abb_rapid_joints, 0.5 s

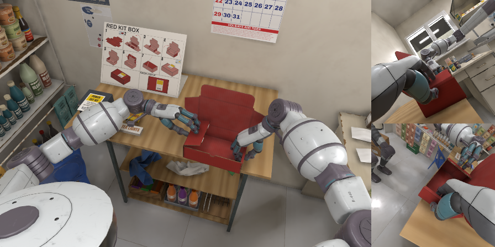R joints 128 54 -96 83 116 -76 -67, 778 -325 851, 0 -20 -98, -5 98 -20, 5, tips 30 72 142, 30 99 154, 6 97 155. L joints 93 29 -55 80 134 -56 -72, 795 -67 898, -3 -73 -69, 4 69 -73, 31, tips 24 -43 150, 30 -96 156, 5 -92 155. Torso joints 299. Base. Camera 75 -253 1720, 67 18 -72, 28 -96 2
T_ROB_R: MoveAbsJ [127.6,54.0,-95.6,83.2,115.5,-76.4,-67.4], vmax, fine, tool0;
T_ROB_R: g_MoveTo 5.0;
T_ROB_R: Set_thumb [30.1,72.4,141.5];
T_ROB_R: Set_index [30.1,98.8,154.2];
T_ROB_R: Set_middle [5.7,96.9,155.1];
T_ROB_L: MoveAbsJ [93.3,29.5,-54.6,80.4,133.5,-56.3,-71.7], vmax, fine, tool0;
T_ROB_L: g_MoveTo 30.5;
T_ROB_L: Set_thumb [23.8,-43.4,150.1];
T_ROB_L: Set_index [30.3,-96.1,156.3];
T_ROB_L: Set_middle [5.5,-92.5,155.1];
Set_torso [299.1];
Set_base [0.0,0.0,0.0];

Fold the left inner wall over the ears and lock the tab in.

T_ROB_R: MoveAbsJ [127.3,53.3,-96.8,83.2,113.3,-75.9,-66.3], vmax, fine, tool0;
T_ROB_R: g_MoveTo 0.0;
T_ROB_R: Set_thumb [31.7,92.6,126.2];
T_ROB_R: Set_index [30.0,85.7,153.5];
T_ROB_R: Set_middle [6.0,88.1,155.2];
T_ROB_L: MoveAbsJ [102.1,29.8,-63.8,81.2,123.0,-57.1,-60.8], vmax, fine, tool0;
T_ROB_L: g_MoveTo 26.7;
T_ROB_L: Set_thumb [23.6,-42.9,149.4];
T_ROB_L: Set_index [30.3,-91.8,154.3];
T_ROB_L: Set_middle [6.6,-89.9,153.8];
